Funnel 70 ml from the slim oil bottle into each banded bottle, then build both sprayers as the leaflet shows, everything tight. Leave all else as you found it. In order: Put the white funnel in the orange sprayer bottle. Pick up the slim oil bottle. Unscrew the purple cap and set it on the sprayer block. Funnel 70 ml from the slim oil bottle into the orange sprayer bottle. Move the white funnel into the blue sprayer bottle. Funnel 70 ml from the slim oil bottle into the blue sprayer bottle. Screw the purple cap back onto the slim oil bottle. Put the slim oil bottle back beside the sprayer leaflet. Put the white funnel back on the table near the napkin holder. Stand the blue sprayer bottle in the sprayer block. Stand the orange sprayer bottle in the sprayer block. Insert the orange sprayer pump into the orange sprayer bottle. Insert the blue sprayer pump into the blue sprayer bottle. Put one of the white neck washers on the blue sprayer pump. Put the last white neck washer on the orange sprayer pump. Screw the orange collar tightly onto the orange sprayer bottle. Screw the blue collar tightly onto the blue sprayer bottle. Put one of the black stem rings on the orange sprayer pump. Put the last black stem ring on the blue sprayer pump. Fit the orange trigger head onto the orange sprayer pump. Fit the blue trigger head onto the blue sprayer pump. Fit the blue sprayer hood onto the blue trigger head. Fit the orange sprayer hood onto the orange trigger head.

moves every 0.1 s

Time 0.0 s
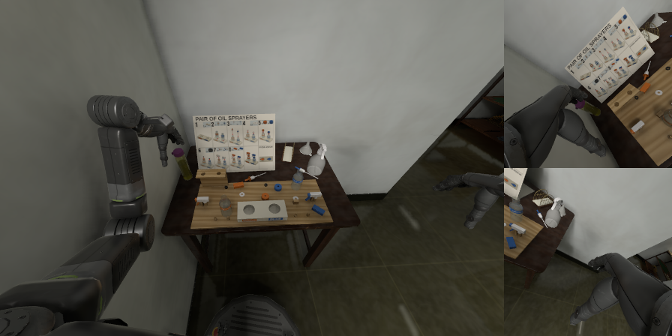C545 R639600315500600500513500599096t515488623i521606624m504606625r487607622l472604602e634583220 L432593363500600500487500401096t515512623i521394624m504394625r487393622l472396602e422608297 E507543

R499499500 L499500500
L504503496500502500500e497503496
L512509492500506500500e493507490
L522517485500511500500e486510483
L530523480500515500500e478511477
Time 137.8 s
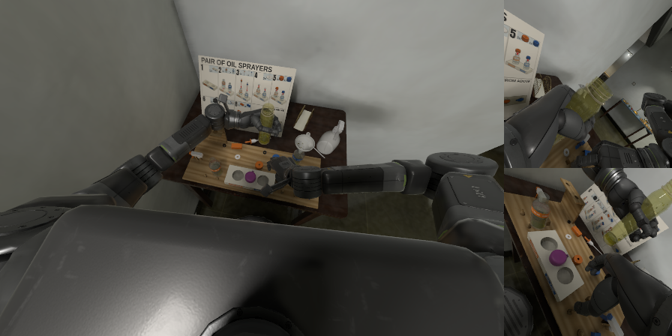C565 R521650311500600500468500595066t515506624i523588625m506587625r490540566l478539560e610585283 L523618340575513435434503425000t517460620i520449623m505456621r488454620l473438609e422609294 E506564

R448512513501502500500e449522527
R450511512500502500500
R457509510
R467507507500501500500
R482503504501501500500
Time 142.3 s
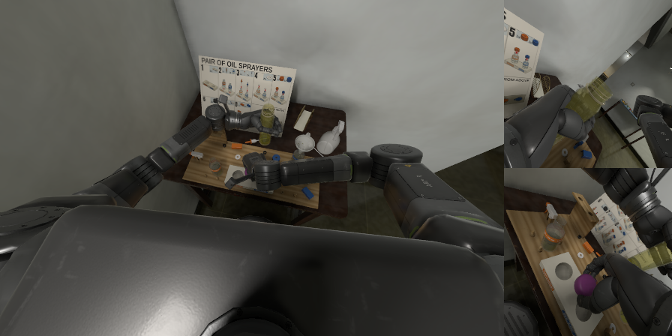C565 R500651317500600500466500594040t515520624i524575626m506575625r490542557l478541551e587593294 L524618340575513435434503425000t517460620i520449623m505456621r488454620l473438609e422609294 E506564

R505458508500478500500t501519496e522461514
R505448509500472500500t501516497i498491498m500492498e526449515
R505442510500469500500t501513498i499493499m500493499e526441514
R505441511500469500500t501511498i499494499m501494499e523440510
R506442511499469500500t501510498m501495499e521439506
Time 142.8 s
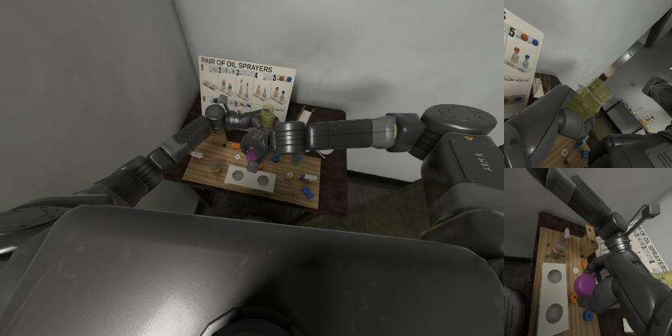C565 R503626322501600500427500568040t515519624i524574625m506575625r490543556l478542551e598570300 L523618340575513435434503425000t517460620i520449623m505456621r488454620l473438609e422609293 E506564

R506442510499469501500t500509498i499495499e516440502
R506441511499468501500t500509499m500496499e513445499
R505441512500469501500t501511498
R505441512500468500500t501514498i499493499m500494499
R505445512499468500500m500494498
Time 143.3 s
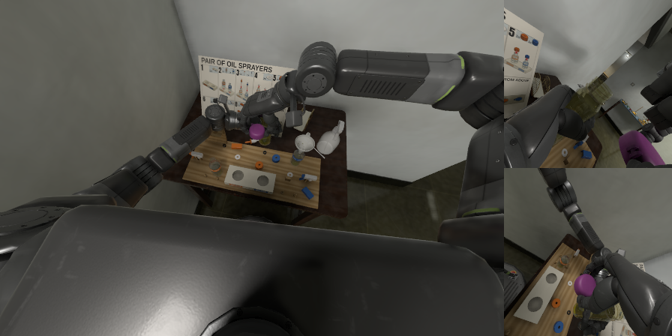C565 R506598328501600501402500521040t515519624i524574625m506575625r490543556l478542551e603546300 L523618340575513435434503425000t517460620i520449623m505456621r488454620l473438609e422609293 E506564

R506457513499466501500
R506470515499465501500t501513498
R508483516499465500500
R508491517499466500500t501512498i499494499m500495499
R508497518500466500500t501511498
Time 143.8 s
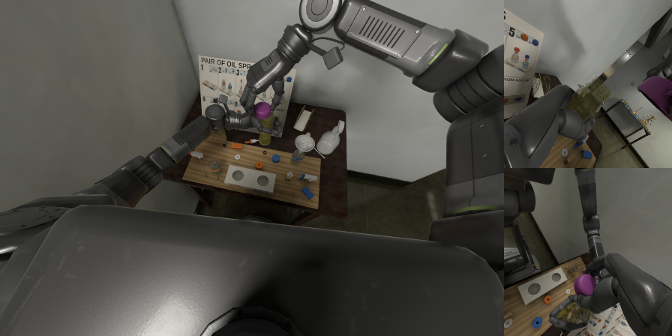C565 R509587336500600499407499464040t515519624i524574625m506575625r490543556l478542551e595547305 L523618340575513435434503425000t517460620i520449623m505456621r488454620l473438609e422609293 E506564

R508499517500465500500e467502515
R507499516500465500500
R507499516501465500500
R507499515501466500500
R507501514501467499500t502513498
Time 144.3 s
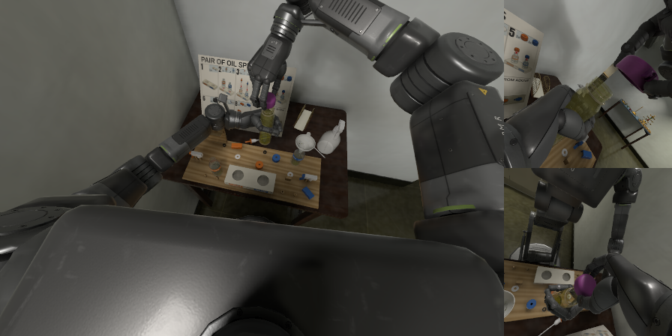C565 R513586344499600499442499419040t515519624i524574625m506575625r490543556l478542551e578547312 L524617339575513435434503425000t517460620i520449623m505456621r488454620l473438609e422609293 E506564

R506507510500474499500
R504513506500481499500e475500504
R503512503
hold
hold
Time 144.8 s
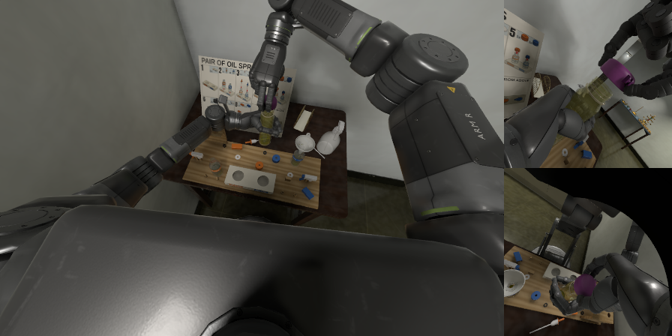C565 R514592347500600498461498408040t516519624i524574625m506575625r490543556l478542551e568548313 L523618339575513435434503425000t517460620i520449623m505456621r488454620l473438609e422609293 E506564

R501499498501500500500
Rt500512498
hold
hold
R500502499
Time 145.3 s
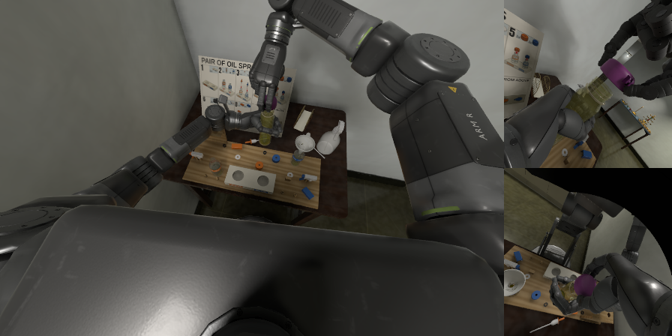C565 R514592347500600499461499408040t516519624i524574625m506575625r490543556l478542551e568548313 L524618339575513435434503425000t517460620i520449623m505456621r488454620l473438609e422609293 E506564

R500505499
R500507499
R501507499
R501508499
R501508499
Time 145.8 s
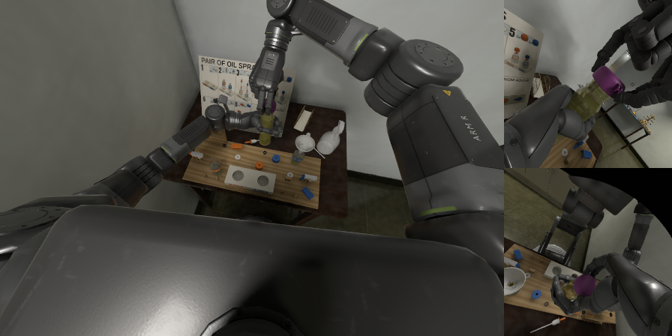C565 R514596347500600499461499408040t516519624i524574625m506575625r490543556l478542551e568550313 L524618339575513435434503425000t517460620i520449623m505456621r488454620l473438609e422609293 E506564

R501508499
R500507499
R500504498
hold
R501500499
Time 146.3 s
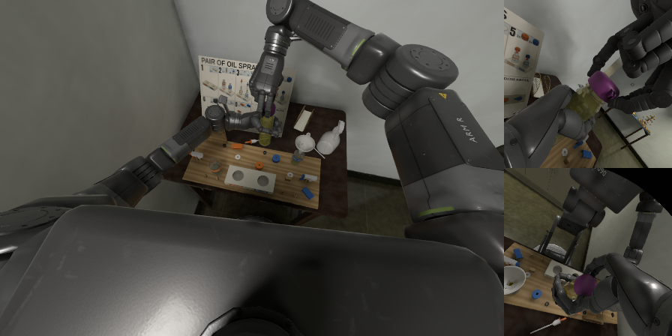C565 R514598347500600499461499408040t516519624i524574625m506575625r490543556l478542551e568552313 L523618339575513435434503425000t517460620i520449623m505456621r488454620l473438609e422609293 E506564

hold
hold
R501501499500512500500
R501501499500526500500
R501501498500542500500e544504490
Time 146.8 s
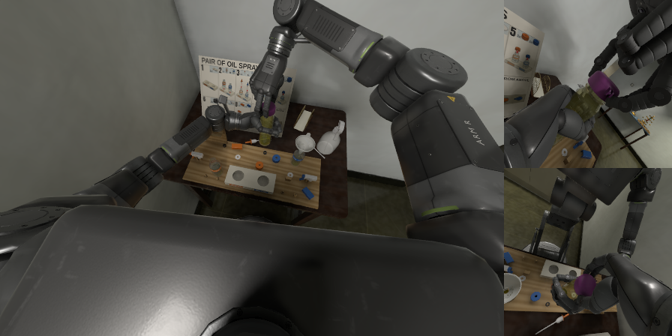C565 R514598347500600499442499418040t515519624i524574625m506575625r490543556l478542551e573553313 L524618339575512434434503425000t517460620i520449623m505456621r488454620l472438609e423609293 E506564

R502501498500552500500
R502500498500559500500
R501501498500560501500e555497477
R501501498501557501500
R500500498501552501500e535481481
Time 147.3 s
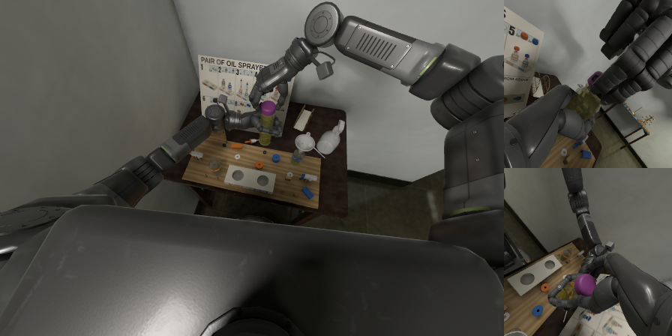C565 R514598347500600500400500498040t515519624i524574625m506575625r490543556l478542551e597551304 L523617339574512434434502425000t517460620i520449623m505456621r488454620l472438609e422609293 E506564

R500500499500548501500
R500501499500545501500t503511498i498493499e517473488
R500502499500541501500
R500501498500540501500e500473497
R499501498500539500500t501514498m500494499
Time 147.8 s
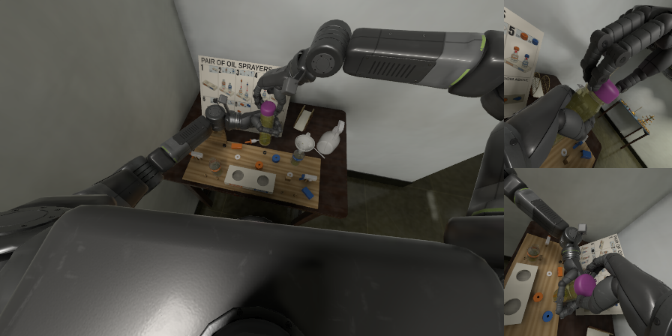C565 R514598347499600500424499565040t516519624i523574625m506575625r490543556l478542551e604539299 L523618340574512434434502425000t517460620i520449623m505456621r488454620l472438609e422610293 E506564

R499501498500539500500t501516497i499492499m500493498
R499502498500542500500t501517497i499491499
R500501499501548500500e474494514
R500501499501554500500t503515497i499492498
R499501499500557499500t503514498i499493499m500494499e456495521
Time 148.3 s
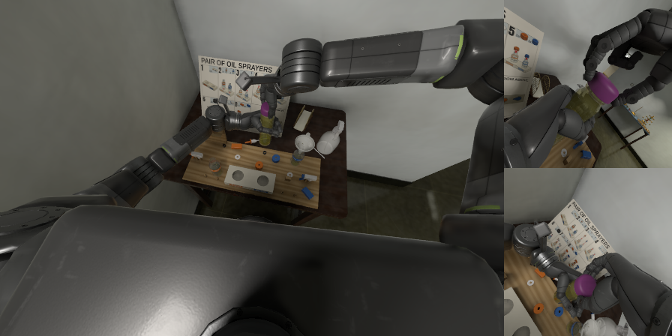C565 R514598347499600501490499600040t515519624i524574625m506574625r490543556l478542551e595535304 L523618340574512434434503425000t517460620i520449623m505456621r488454620l472438609e422609293 E506564

R499501499500560499500t503513498
R499501499500561499500t502514498e444502520
R500501499500560499500t502513498
R500501498500560499500i499494499m501495499e446497511
R500502498500560499500t502512498e446485505
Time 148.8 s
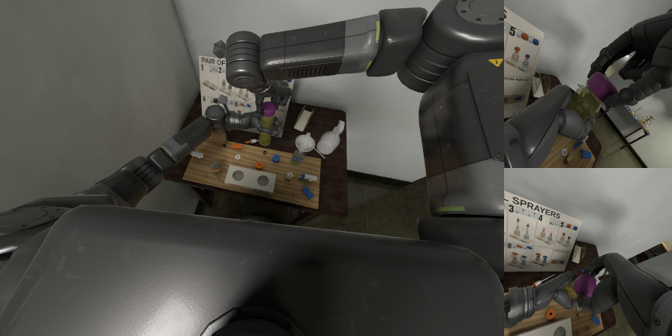C565 R514599347500600501579500562040t515519624i524574625m507574625r490543556l478542551e571535312 L523618339574512434434502425000t517460620i520449623m505456621r488454620l472438609e423609293 E506564

R500501499500560499500t502511498i499495499m500496499
R500500498500556500500e464516505
R501501498500548500500t503511498
R502501499500534500500t502506499i499496499m500497499e484510501
R501501499500518500500t500501500i500499500m500499500
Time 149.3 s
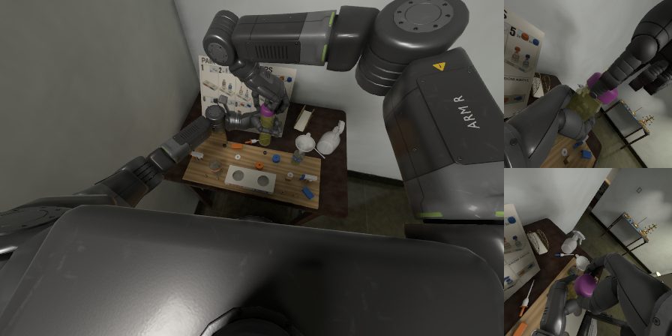C565 R514599347501600501599499489041t515519624i524574625m506575625r490543556l478542551e556537313 L524618339575512434434502425000t517460620i520449623m505456621r488454620l472438609e423609293 E506564

R500500498500507500500t500499500i500501500m500501500
Rt500498500i500501500m500501500
Rt500498500i500502500m500502500
Rt500497500i500502500m500502500
Rt500496500i500505500m500505500r500499502l500499502
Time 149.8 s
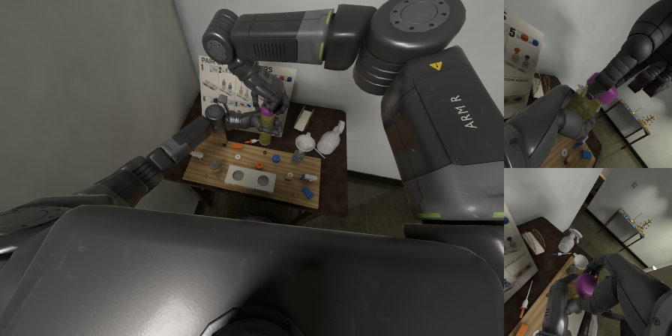C565 R514599347501600501599499486047t514515624i524577625m506578625r490543556l478542551e554537313 L524617340575513435434503425000t517460620i520449623m505456621r488454620l472438609e422609293 E506564

Rm500503500r500497504l500499503
Rr500498506l501498506
Ri500501500r500499504
Ri500499500l500500503
Rr500500502l500500502
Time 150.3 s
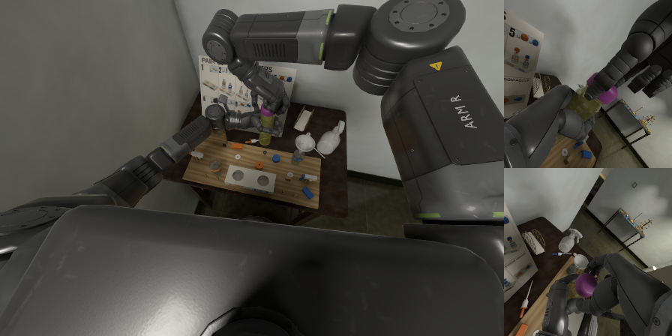C565 R514599347501600501599499486053t514513624i524581625m506581625r490540562l478540557e554537313 L524617340575513435434503425000t517460620i520449623m505456621r488454620l472438609e422609293 E506564

Rr500500502
Rr500500502
Rr500500502l500500501
R501499499500499500500t501499500i500502500m500502500r500500502
R501499499500489500500t501493500i500507500m500507500
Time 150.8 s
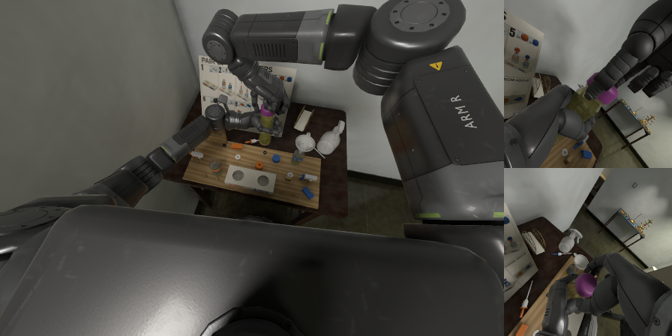C565 R514599347501600501599499488054t515512624i524581625m506582625r490540565l478540559e554537313 L524617340575513435434503425000t517460620i520449623m505456621r488454620l472438609e422609293 E506564

R501499499500476500500e513500500
R502499498500461500500t500495500l501499501
R502499498500448500500
R502499498500440500500
R501499498500439500500e543484492
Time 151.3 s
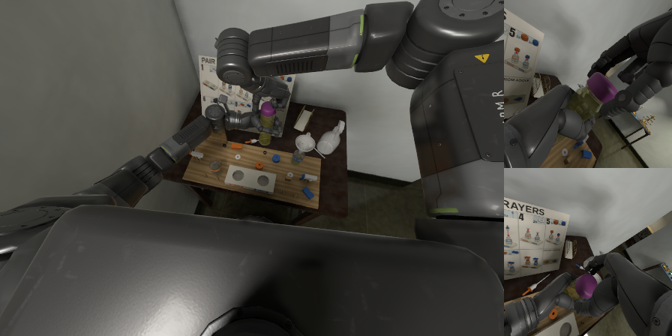C565 R514599347501600501579499561066t515506624i524587625m506587625r490540566l479539560e566534313 L524617340575513435434503425000t517460620i520449623m505456621r488454620l472438609e422609293 E506564

R501499498500439500500
R501498499500439500500e553489485
R501499498500439501500
R501498499500439501500e555501479
R502499499500442501500
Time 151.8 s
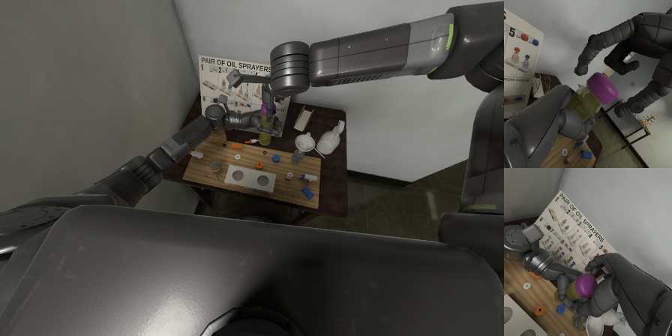C565 R514599347500600501487499599066t515506624i524587625m506587625r490540566l479539560e590530305 L523617340575513435434503425000t517460620i520449623m505456621r488454620l472438609e422609293 E506564

R502499499500446500500
R501500499500451501500e527503485
R500499500500457501500
R500498501500462501500
R500498501500464501500
